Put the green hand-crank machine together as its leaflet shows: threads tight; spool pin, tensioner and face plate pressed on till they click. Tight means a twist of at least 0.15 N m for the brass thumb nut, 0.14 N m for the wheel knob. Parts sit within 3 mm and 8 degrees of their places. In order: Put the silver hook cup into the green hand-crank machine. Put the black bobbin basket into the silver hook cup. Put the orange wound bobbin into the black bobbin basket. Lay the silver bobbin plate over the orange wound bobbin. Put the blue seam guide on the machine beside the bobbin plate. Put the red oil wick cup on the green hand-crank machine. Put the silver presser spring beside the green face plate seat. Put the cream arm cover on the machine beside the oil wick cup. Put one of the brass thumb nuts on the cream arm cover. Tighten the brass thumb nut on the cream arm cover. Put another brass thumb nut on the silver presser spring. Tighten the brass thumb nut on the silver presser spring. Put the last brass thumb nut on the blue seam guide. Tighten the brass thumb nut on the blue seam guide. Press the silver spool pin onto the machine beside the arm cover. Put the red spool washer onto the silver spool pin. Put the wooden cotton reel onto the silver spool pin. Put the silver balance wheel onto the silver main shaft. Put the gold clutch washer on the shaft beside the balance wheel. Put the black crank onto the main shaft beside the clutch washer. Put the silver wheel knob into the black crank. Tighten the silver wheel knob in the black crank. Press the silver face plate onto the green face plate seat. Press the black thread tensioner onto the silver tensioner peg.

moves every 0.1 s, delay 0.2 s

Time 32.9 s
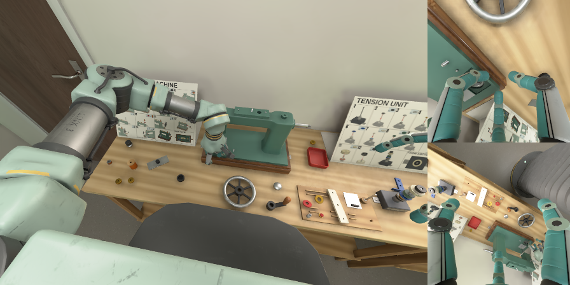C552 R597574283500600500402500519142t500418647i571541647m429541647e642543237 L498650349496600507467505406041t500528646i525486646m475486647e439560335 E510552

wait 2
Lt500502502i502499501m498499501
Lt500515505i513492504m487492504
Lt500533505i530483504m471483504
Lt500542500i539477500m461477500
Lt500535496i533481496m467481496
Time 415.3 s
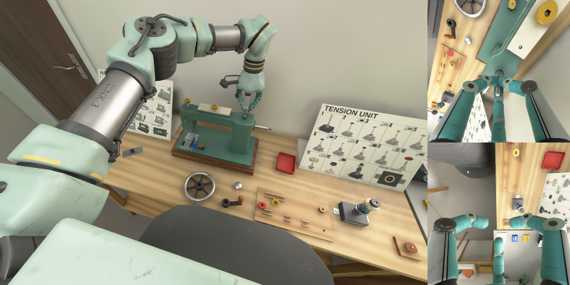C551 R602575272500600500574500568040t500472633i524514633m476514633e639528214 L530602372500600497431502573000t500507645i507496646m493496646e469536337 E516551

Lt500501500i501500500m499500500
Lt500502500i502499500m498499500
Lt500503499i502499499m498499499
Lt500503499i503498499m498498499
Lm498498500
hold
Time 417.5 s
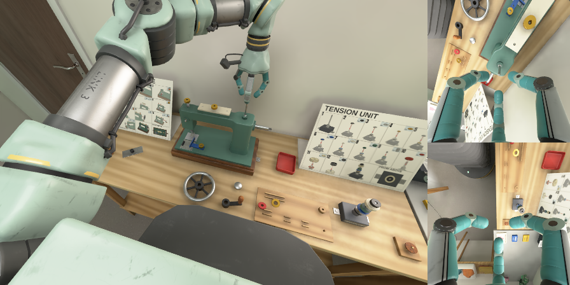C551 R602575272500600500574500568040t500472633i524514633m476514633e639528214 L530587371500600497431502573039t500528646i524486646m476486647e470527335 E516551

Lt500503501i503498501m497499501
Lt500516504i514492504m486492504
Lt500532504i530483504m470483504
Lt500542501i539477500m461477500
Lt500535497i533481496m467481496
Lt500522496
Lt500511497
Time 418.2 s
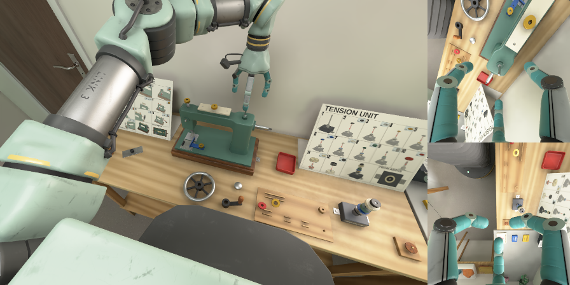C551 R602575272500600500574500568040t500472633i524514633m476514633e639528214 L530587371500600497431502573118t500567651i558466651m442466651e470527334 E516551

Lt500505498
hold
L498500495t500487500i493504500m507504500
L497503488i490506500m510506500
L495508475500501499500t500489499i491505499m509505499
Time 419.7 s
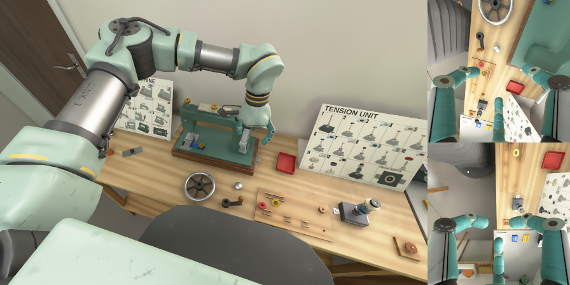C551 R602575272500600500574500568040t500472633i524514633m476514633e639528214 L530609335503599489454511588078t500554647i537479644m462478646e458537340 E516551

L519562461494521494500t500488493i496502494m504502494
L521564465495521494500t500488490i497502498m503502497
L522566469495521493500t500488488m502501498
L523565472496521493500t500491495i497501499m501500499
L522564474496519493500t500497500i492505496m507504496
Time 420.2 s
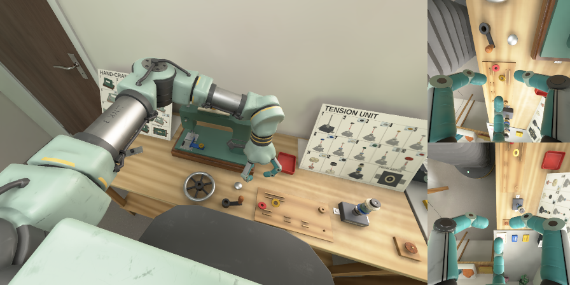C551 R602575272500600500574500568040t500472633i524514633m476514633e639528214 L537634319506598480482520596049t500536638i527485633m473484634e465556340 E516551

L519556477497516494500t500502501i499500500m501501500
L514547482498512495500t500500497i502499501
L509533487t500498497i503498501m499499501
L504520492t500496498i495503498m506503497
L501510496t500499499i501500500m499500500
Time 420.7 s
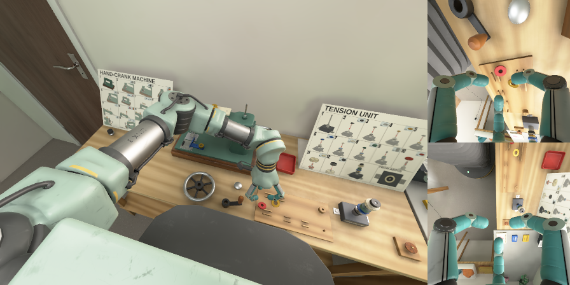C551 R602575272500600500574500568040t500472633i524514633m476514633e639528214 L545657310508596474506526596042t500531634i524486632m475486632e474574334 E516551

Li502499501m498499501
hold
hold
hold
hold
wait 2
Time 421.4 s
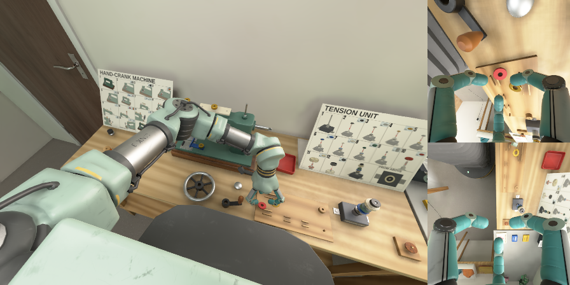C551 R602575272500600500574500568040t500472633i524514633m476514633e639528214 L546661309508596474508526596042t500530632i525486633m475486633e476578333 E516551

hold
hold
L499498500
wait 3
L500502499500502500500
L501506499500503500500
L501513497500504500500
L502519496500504500500
L502522494
L502523494
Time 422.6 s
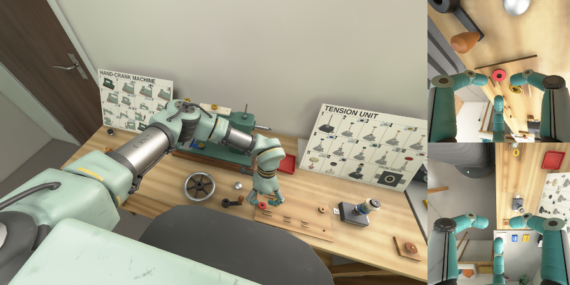C551 R602575272500600500574500568040t500472633i524514633m476514633e639528214 L546663309507596473511526596042t500530632i525486633m475486633e477579332 E516551

L501518494501501500500
L500513495
L499507497
hold
Lt500500501
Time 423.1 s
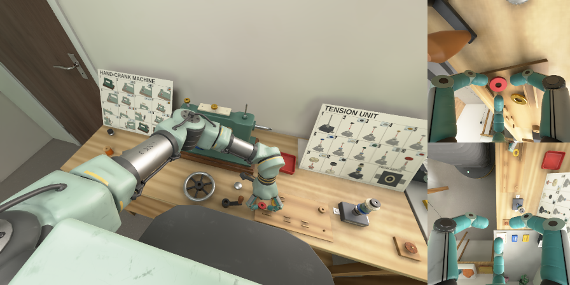C551 R602575272500600500574500568040t500472633i524514633m476514633e639528214 L547671307506596473513526596042t500529632i525486633m475486633e479584329 E516551

hold
hold
Lt500495501i496502500m504502500
hold
Lt500495500i496502500m504503500
Lt500496500i496503500m504503500
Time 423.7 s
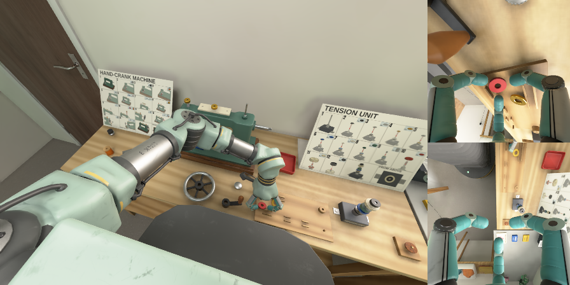C551 R602575272500600500574500568040t500472633i524514633m476514633e639528214 L548671308507597475513524596040t500528632i524486633m476486633e480585329 E516551

Li496503500m504503500
Lt500496500i496503500m505502500
Lt500496500i498501500m502501500
Lt500496500i500499500m500499500
Lt500496500
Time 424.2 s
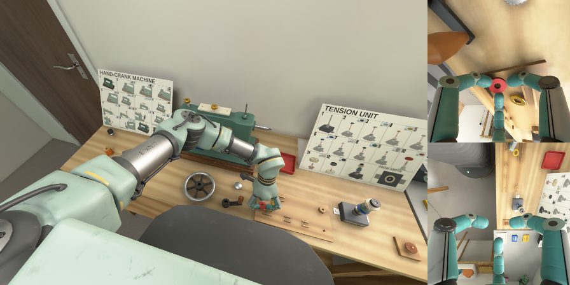C551 R602575272500600500574500568040t500472633i524514633m476514633e639528214 L547671307507596475513524596028t500523633i519490633m481490633e480585329 E516551

Lt500496500
Lt500501500i499500500m501500500
Lt500499498i496502498m504502498
Lt500498498i495504497m506504497
Lm505503497
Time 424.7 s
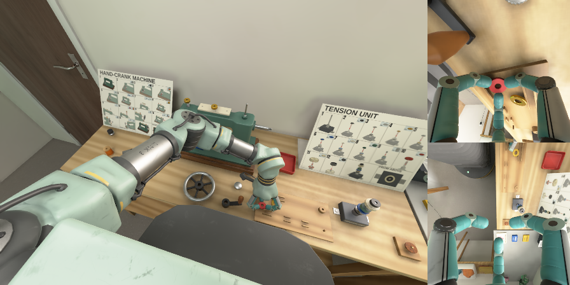C551 R602575272500600500574500568040t500472633i524514633m476514633e639528214 L547671307507596474513525596026t500519633i519489633m481489633e480585329 E516551

Li495502498
hold
hold
L498498499
L498496500
L497488503500499500500
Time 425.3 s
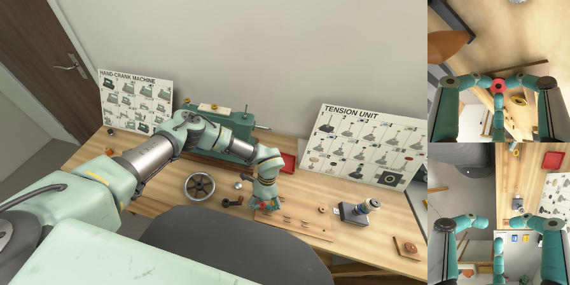C551 R602575272500600500574500568040t500472633i524514633m476514633e639528214 L547671307507596474513525596025t500520632i518490632m482490632e480585329 E516551

L497477506500498501500
L496462512501495502500t500496498i494503497m506504497
L494449518502492503500
L493438523503488504500
L491432527504485504500
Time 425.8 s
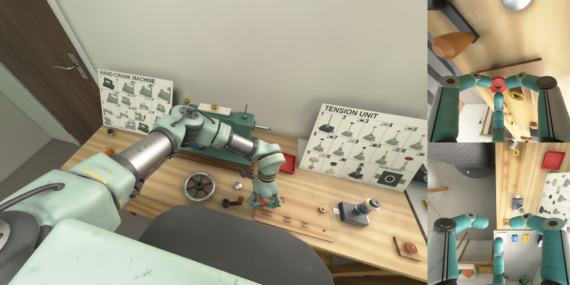C551 R602575272500600500574500568040t500472633i524514633m476514633e639528214 L547666309506596474511525596025t500520633i518490632m482490632e478581331 E516551

L490429529504484505500
L489428530504483505500
L488428531504483505500
L488428531505483505500
L487429533505483504500
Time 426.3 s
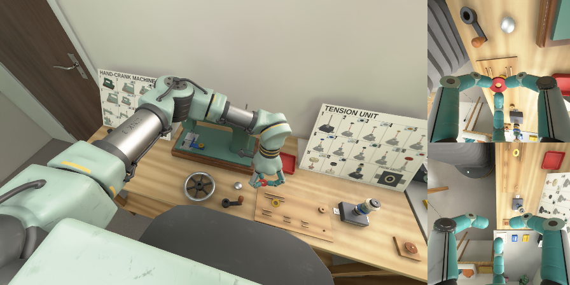C551 R602575272500600500574500568040t500472633i524514633m476514633e639528214 L544641320505598480491520598025t500520633i518490632m482490632e474563337 E516551

L486431534505483504500
L485432538505482504500
L484434540505482504500
L483437544505482503500
L483440547505482503500
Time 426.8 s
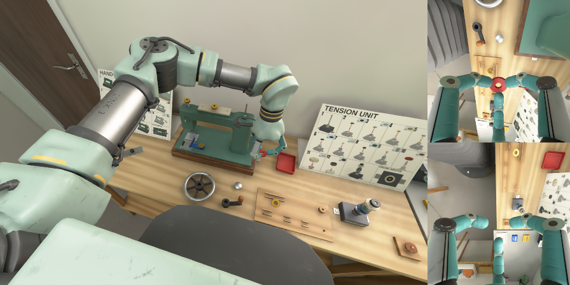C551 R602575272500600500574500568040t500472633i524514633m476514633e639528214 L540614333503599488468513594025t500520633i518490632m482490632e468543338 E516551

L482445552505483503500
L483452555505483502500
L484464558505483502500
L485477558505484502500
L488492548504488501500
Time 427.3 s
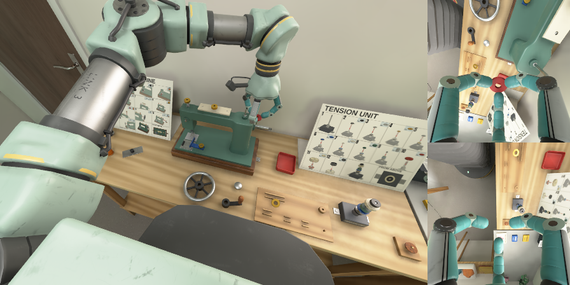C551 R602575272500600500574500568040t500472633i524514633m476514633e639528214 L534592353502600495446505584025t500520633i518490632m482490632e465528336 E516551

L491503534503491501500
L495508519
L497507508
L498504502t500495497i494504496m505505496
L498501499501500500500
